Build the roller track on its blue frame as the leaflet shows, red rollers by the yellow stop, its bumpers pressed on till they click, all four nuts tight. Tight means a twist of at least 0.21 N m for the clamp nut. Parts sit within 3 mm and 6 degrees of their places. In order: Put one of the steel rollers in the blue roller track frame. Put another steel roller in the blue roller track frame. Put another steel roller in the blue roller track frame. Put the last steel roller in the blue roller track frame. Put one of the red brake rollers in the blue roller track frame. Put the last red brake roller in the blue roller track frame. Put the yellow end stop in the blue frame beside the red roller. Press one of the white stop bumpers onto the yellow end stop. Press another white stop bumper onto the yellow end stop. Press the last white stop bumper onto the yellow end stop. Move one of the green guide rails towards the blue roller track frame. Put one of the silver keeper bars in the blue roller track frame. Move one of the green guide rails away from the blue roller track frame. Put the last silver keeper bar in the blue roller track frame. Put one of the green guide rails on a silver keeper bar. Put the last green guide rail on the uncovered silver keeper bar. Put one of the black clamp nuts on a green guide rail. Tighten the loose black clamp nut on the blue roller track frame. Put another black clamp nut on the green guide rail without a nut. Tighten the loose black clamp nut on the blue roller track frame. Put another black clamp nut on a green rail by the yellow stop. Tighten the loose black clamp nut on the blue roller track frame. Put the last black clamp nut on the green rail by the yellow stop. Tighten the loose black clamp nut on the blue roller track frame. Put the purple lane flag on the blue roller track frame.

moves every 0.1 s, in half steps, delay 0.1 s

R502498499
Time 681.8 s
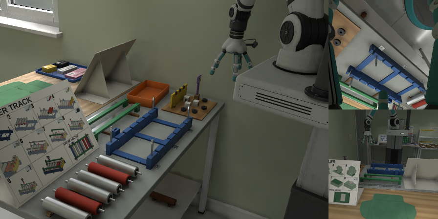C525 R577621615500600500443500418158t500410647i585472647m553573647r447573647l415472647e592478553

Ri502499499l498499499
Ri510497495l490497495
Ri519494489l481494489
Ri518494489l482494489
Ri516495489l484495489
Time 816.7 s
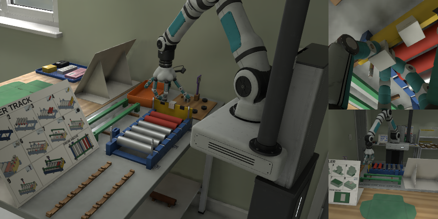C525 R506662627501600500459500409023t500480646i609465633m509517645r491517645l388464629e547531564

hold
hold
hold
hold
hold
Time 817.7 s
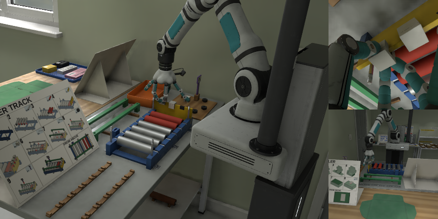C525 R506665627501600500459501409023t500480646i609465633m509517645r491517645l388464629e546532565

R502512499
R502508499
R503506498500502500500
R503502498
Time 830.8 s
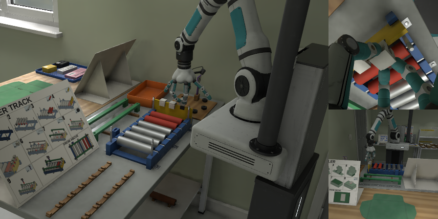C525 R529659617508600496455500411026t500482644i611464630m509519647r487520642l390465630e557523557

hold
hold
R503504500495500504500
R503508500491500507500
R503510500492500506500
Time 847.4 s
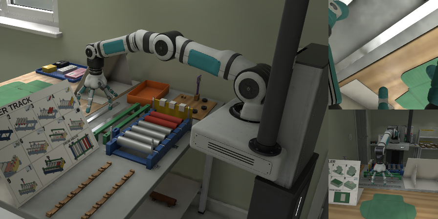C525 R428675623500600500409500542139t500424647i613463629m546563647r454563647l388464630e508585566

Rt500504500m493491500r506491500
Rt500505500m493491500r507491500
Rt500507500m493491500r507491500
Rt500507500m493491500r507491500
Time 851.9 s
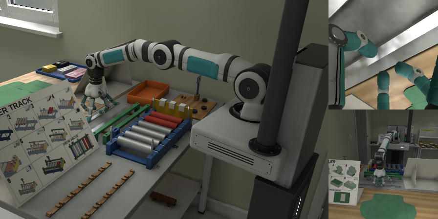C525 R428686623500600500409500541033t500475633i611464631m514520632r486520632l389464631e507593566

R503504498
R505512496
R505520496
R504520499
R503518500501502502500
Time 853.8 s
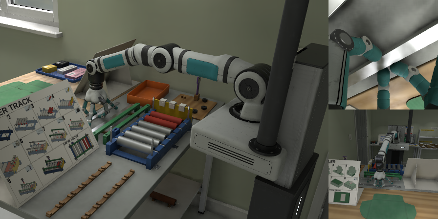C525 R428692623500600500409500542019t500483634i611464631m510515634r490515634l388463630e507597566

Ri495502504l506502505
Rt500504498i495502505l507502506
Ri496501503l504501504
Ri497501503l503501502
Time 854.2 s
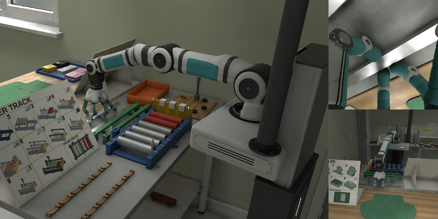C525 R428692623500600500409500542019t500483632i606466635m510514633r490514632l394466635e507597566

hold
Ri495501503m499496498l504502503
Ri496501503r501496498l506502504
hold
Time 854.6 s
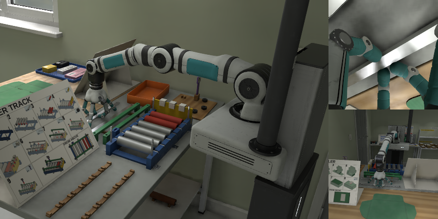C525 R428692623500600500409500542019t500483633i605466636m510514633r490514632l395466636e507597566

R503500500l506502504
R503494500l506502504
R502486499
R502480499r500497498l507502504
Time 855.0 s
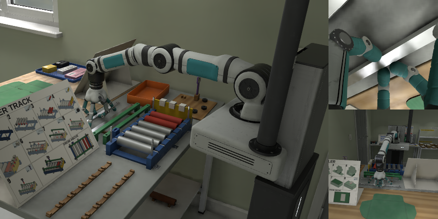C525 R428691623500600500409500542018t500483633i603467638m510514633r491514632l398467638e507597566

R503478500
R503476500l504501502
R503478500
R503484500
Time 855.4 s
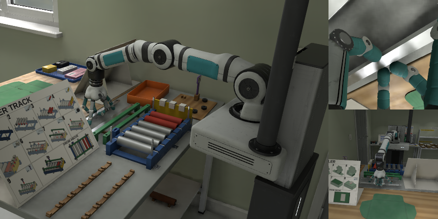C525 R428688623500600500409500542018t500483633i600467640m510514633r490514632l404469642e507593566

hold
hold
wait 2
R503496498t500506496m499495497r501495497
Rt500508495m498493496r502493496l502501501
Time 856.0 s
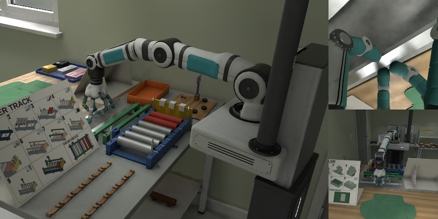C525 R428686623500600500409500542018t500483633i600467640m510514633r490514632l406469642e507591566

Rt500508494i500500499l503501502
Rl504501502
Rm498493495
Ri502499499l503501501
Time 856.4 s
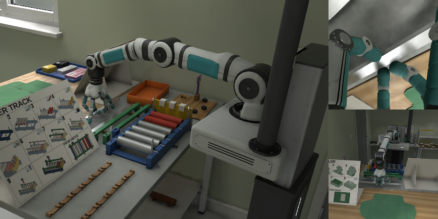C525 R428686623500600500409500542018t500483633i598468641m509514633r490514633l408470644e507591566

Ri503499498l496499497
Rl493498496
Ri503499498
Rl493498496
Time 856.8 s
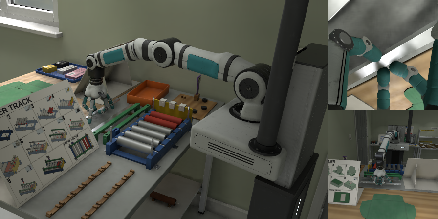C525 R428686623500600500409500542018t500483633i598468641m509514633r490514633l409470643e507591566

Ri503499498l493498496
Ri503499498l493498496
Rl494498496
Ri503499498
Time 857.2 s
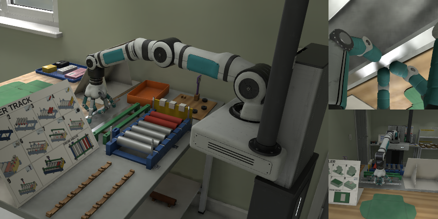C525 R428686623500600500409500542018t500483633i602467639m509514633r490514633l398467638e507591566

hold
hold
R503486500
R504470499
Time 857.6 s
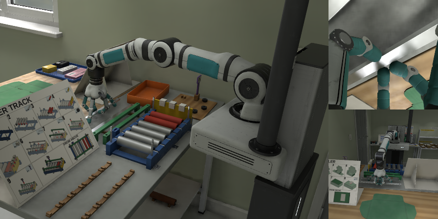C525 R428686623500600500409500542018t500483633i604466637m509514633r490514633l395466635e507591566

R508446497
R512428496500500503500
R519416492
R527416489501500502500
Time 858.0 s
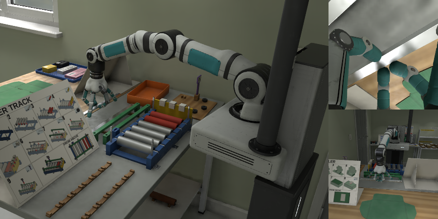C525 R429677622499600500409499542018t500483633i605466636m509514633r490514633l395466635e508581565

R539422482502500503500
R550432476502500503500
R562444472501500504500
R569458468501500504500
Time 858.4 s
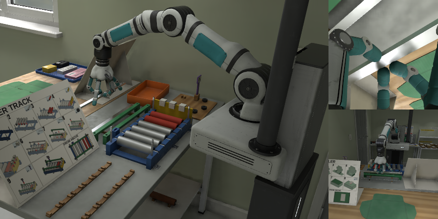C525 R436661619497600502409496542018t500483633i605466636m509514633r490514633l395466635e515558562

R577474465504500505500
R579484461504500505500
R580492460501500504500
R579496461501500504500
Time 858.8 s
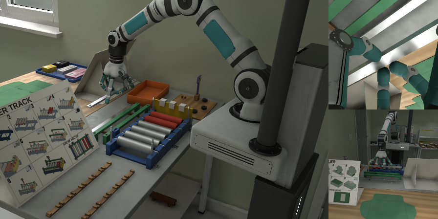C525 R452655612492600505409491541018t500483633i605466636m509514633r490514633l395466635e526539555

R577498459502502503500
R575496453502502503500
R569496446
R557498440500500503500
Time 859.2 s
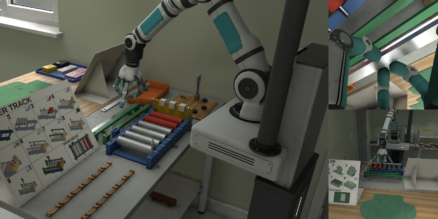C525 R468655603489599506410487542018t500483633i605466636m509514633r491514633l395466635e537528549

R532506434
R509514434501500502500
R500522454
R501522479
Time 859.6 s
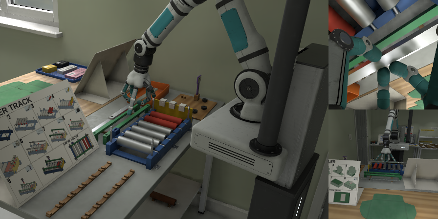C525 R476656589487599507410485542018t500483633i605466636m509514633r491514633l395466635e542522542

R502512496
R502502499
hold
hold
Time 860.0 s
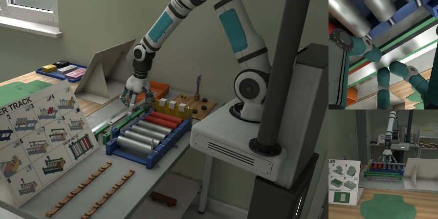C525 R475660587487599507410485542018t500483633i605466636m509514633r491514633l395466635e540523542

hold
R501504502499500498500
R501510504
R500512503
R503510500
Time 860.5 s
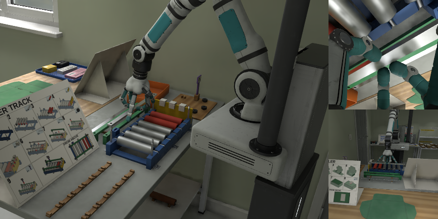C525 R475661587488599507410486542018t500483633i605466636m509514633r491514633l395466635e539524543

R504510499
R503510500
R503506500
hold
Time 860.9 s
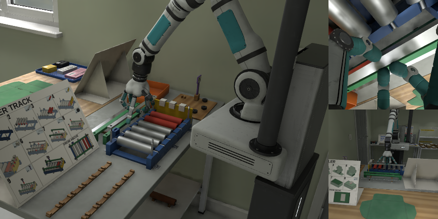C525 R475664587488599507410486542018t500483633i605466636m509514633r491514633l395466635e538525544

hold
hold
hold
R498508501
R497516500500498497500
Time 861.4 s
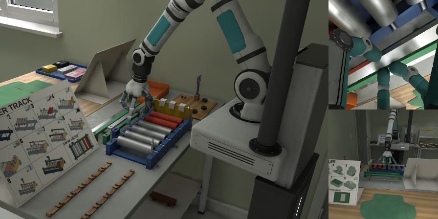C525 R475664587488599507410486542018t500483633i605466636m509514633r491514633l395466635e537525544

R503514498
R508506497500500500500
R510502500
R505500503
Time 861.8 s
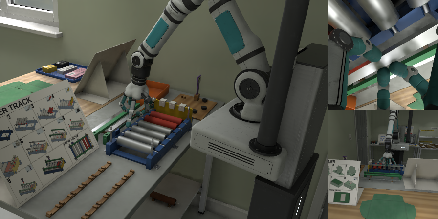C525 R475667587489599507410487541018t500483633i605466636m509514632r491514633l395466635e536526545

R502502503
R498502504
R498500501
R502498499
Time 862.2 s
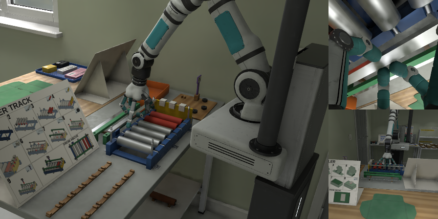C525 R475668587489599507410487542018t500483633i605466636m509514632r491514633l395466635e535527546

hold
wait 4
R503506500
R504516499
R503524500
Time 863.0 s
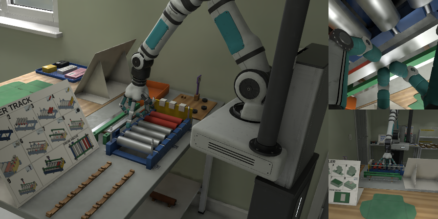C525 R475669587489599507410487542018t500483633i605466636m509514632r491514633l395466635e535527546

R503528500
R503528500500500497500
R503528500499500496500
R500522500498500494500
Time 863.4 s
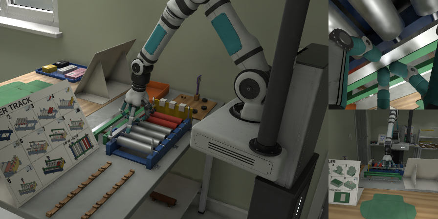C525 R475675587490599507410488542018t500483633i605466636m509514632r491514633l395466635e531531548

R502518499498500494500
R503510500i502499498l497499497
R503502500499500498500i502499498
Ri502498498
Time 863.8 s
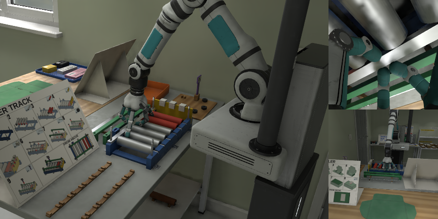C525 R475679587494600505410492542018t500483633i607466635m509514632r491514633l394466635e528534550

Rl496498496
Ri502499498
Ri502500498l497499497
R503500500t500506496m499495497r501495497l499500499
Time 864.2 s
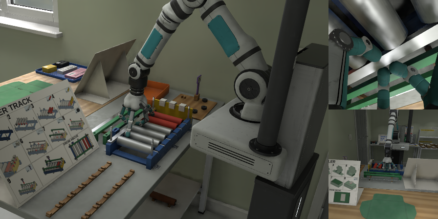C525 R475679587494600505409493542018t500483633i610464632m509514632r491514632l390464631e528534550

Rt500502499i501500499m500498499r500498499l501500501
Rt500499500i501499499m500501500r500501500l501500501
hold
Rt500499500m501501500r499501500
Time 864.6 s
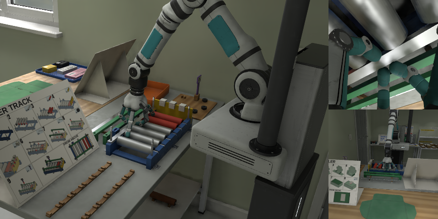C525 R475679587494600505409493542018t500482633i608465634m509514632r491514632l390464630e528534550

Rt500499500m501501500r499501500
R501496502t500497500m503503500r497503500
R501484502t500494499i502500498m504504500r496505500l499500500
R501470502t500496499i503500497l498500499
R498454504
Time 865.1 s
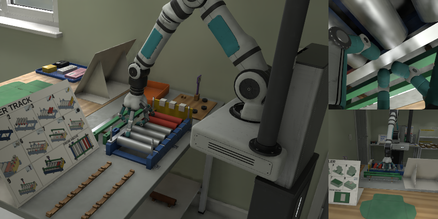C525 R475678587494600505409493542026t500478633i609464633m512517632r488517632l390464631e529533550

R488444514499500498500r499501500l498500499
R459450542496500495500i502499498
R434464568494500492500
R424484575492500493500
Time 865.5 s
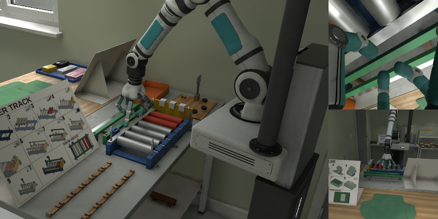C525 R471668591495600504409494542031t500476632i608465634m514519632r486519632l387464629e531531548

R432496569495500497500
R454506549499500498500
R475510527
R490506510500500500500
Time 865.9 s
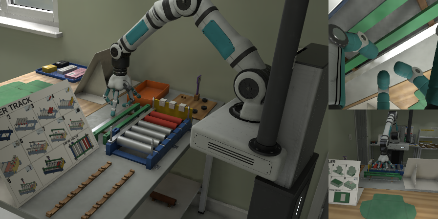C525 R457666604500600500409500542031t500476632i607465634m514519632r486519632l387464629e523543556

R500500503
hold
hold
Rt500500501i504499497m501501501r499500501
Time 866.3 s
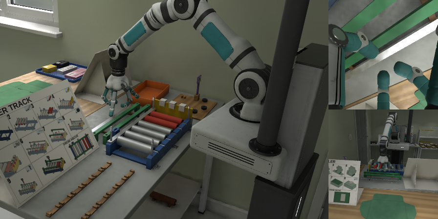C525 R455668606500600500409500542031t500476632i607465634m514519632r486519632l387464629e522545557

Rt500492507m505507507r495506507
Rt500474515i504499496m517523516r483523516
Rt500452516i504499496m529540516r471540516
Rt500445507i503499497m530542508r470542508
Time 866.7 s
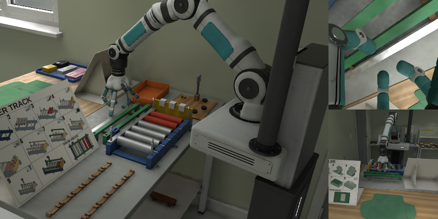C525 R455668606500600500409500542049t500467640i610464632m519526640r481526640l387464629e522545557

Rt500460500m524534499r476533499
Rt500479496m514519496r487519496
hold
hold
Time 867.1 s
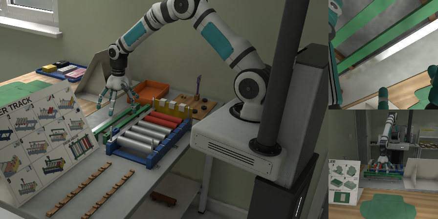C525 R455668606500600500409500542157t500413648i613463629m551570648r449570648l387464629e522545557

Rt500499500
hold
Rt500505500m499499500r500499500
Rt500510500m497496500r502496500
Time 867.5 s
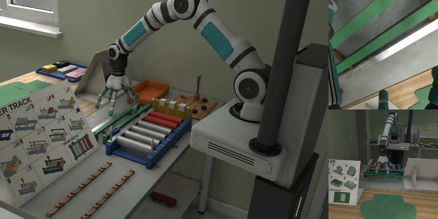C525 R455668606500600500409500542158t500410647i613463629m553573647r448573647l387464629e522545557

Rt500512500m495493500r505493500
Rt500510500m494492500r506492500
Rt500507500m494491500r506492500
Rt500505500m494491500r506492500
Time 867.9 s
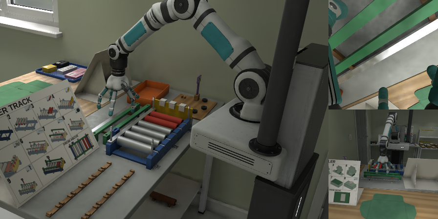C525 R455668606500600500409500542141t500424647i613463629m547565647r453565647l387464629e522545557

Rt500504499m494492499r506492499
Rt500504499m494492499r506492499
Rt500506500m494491500r506492500
Rt500507500m493491500r506491500
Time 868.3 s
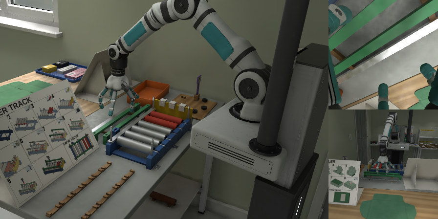C525 R455668606500600500409500542121t500430646i613463629m540554646r460555646l387464629e522545557

Rt500508500m493490500r507491500
Rt500508500m493490500r507490500
Rt500508500m493491500r507490500
Rt500507500m493491500r507490500
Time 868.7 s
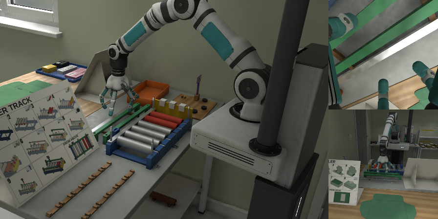C525 R455668606500600500409500542100t500438646i613463629m533545646r467546647l387464629e522545557

Rt500507500m493490500r507490500
Rt500509500m493490500r507490500
Rt500510500m493490500r507490500
Rt500511500m493491500r507490500
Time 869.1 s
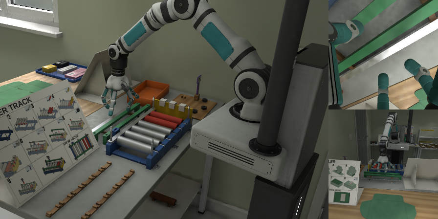C525 R455668606500600500409500542075t500447646i613463629m525534647r475534647l387464629e522545557

Rt500511500m493491500r507490500
Rt500511500m496494500r506491500
Rt500511500m497496500r503496500
Rt500511500m498497500r502497500
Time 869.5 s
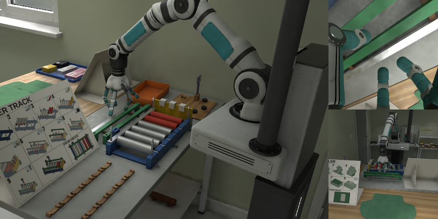C525 R455668606500600500409500542049t500461647i613463629m517524647r483523647l387464629e522545557

Rt500509500m499499500
Rt500507497i498501502m495493497r506493497l501500501
Rt500501500i500500501m499499500r501499500l500499500
Rt500502500
